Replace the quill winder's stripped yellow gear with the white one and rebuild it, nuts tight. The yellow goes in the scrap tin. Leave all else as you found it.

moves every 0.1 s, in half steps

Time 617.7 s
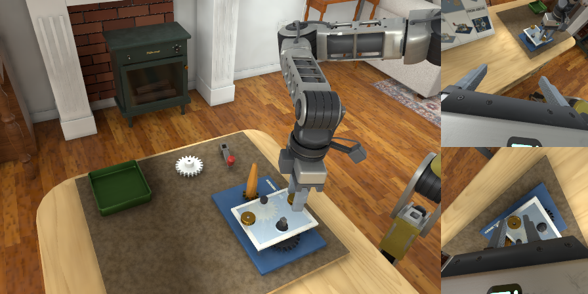C540 R546638370500600500502500400036e551587442 L615591312427567517526504597110e697604272

R500500500500608500500
R500500500500608500500
R500500500500606500500
R500500500500606500500
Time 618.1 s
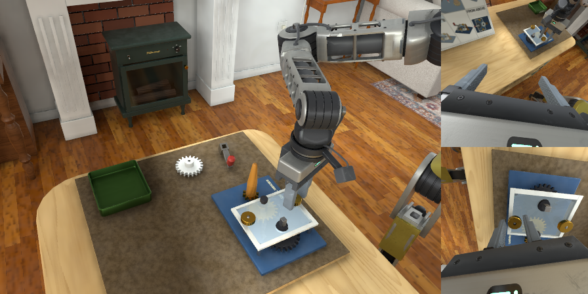C540 R546638370500600500423500436036e551588442 L615591312427567517526504597110e697604272

R500500500500606500500
R500500500500606500500
R500500500500606500500
R500500500500608500500
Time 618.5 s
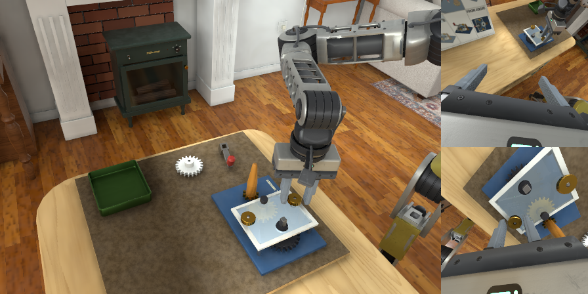C540 R546638370500600500400500500036e552589442 L615591312427567517526504597110e697604272

R500500500500608500500
R500500500500606500500
R500500500500606500500
R500500500500606500500e500500500
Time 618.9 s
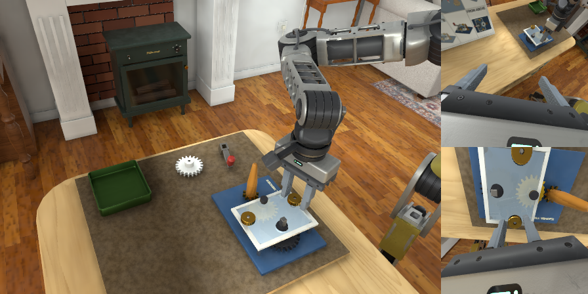C540 R546638370500600500437500578036e552591442 L615591312427567517526504597110e697604272

R500500500500606500500
R500500500500608500500
R500500500500608500500
R500500500500606500500
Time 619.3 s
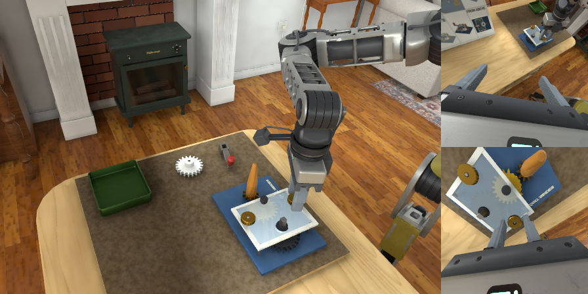C540 R546638370500600500512500599036e552592442 L615591312427567517526504597110e697604272

R500500500499606498500
R500500500499606498500
R500500500500606500500
R500502500502608499500
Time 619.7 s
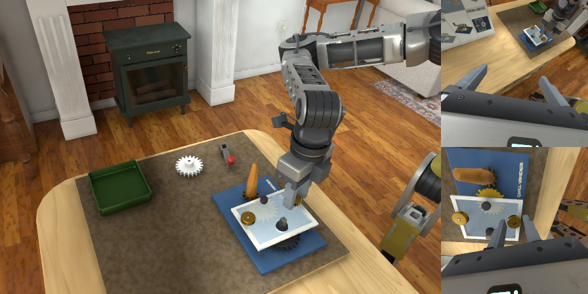C540 R546638370500600500579500561036e553594441 L615591312427567517526504597110e697604272

R500500500500600500500
R500500500500562500500
R500500500500522500500
hold
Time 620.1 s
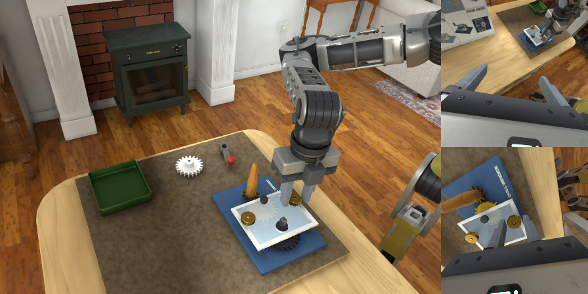C540 R546638370500600500596500527036e553595441 L615591312427567517526504597110e697604272

hold
R500500500500484500464
R500500500500464500500
R502500499500434500500
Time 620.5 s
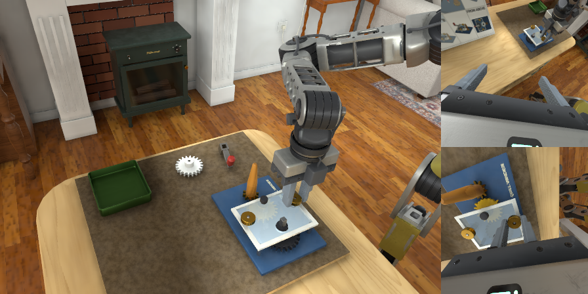C540 R546638370500600500589500545027e553595441 L615591312427567517526504597110e697604272

R502500499500408500500
R500500500500396500500
R500500500500394500500
R500500500500394500500
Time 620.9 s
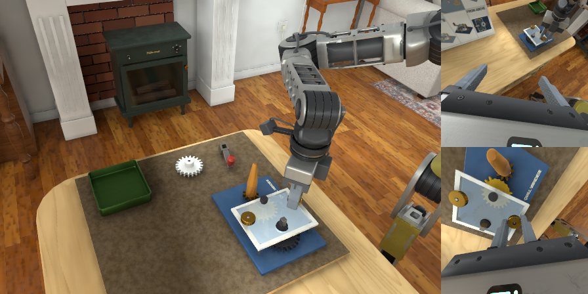C540 R546638370500600500533500594027e553593441 L615591312427567517526504597110e697604272

R500500500500394500500
R500500500500392500500
R500500500500392500500
R500500500500394500500
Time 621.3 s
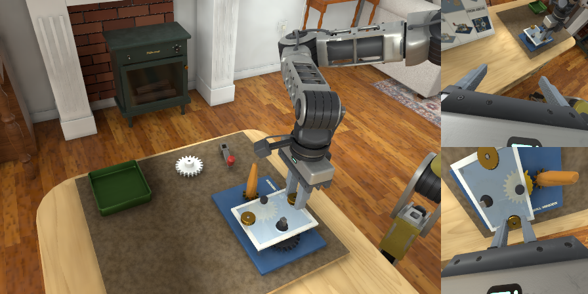C540 R546638370500600500456500590027e552591441 L615591312427567517526504597110e697604272

R499500498500394500500
R501498497498392501500
R501498497498392501500
R501498497500394500500
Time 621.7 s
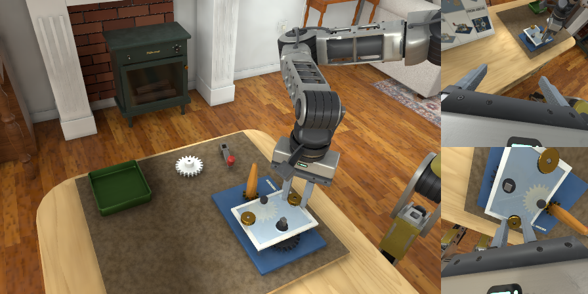C540 R546638370500600500405500532027e552590442 L615591312427567517526504597110e697604272

R501498497500394500500
R501498497498392501500
R501498497498392501500
R501498497500394500500
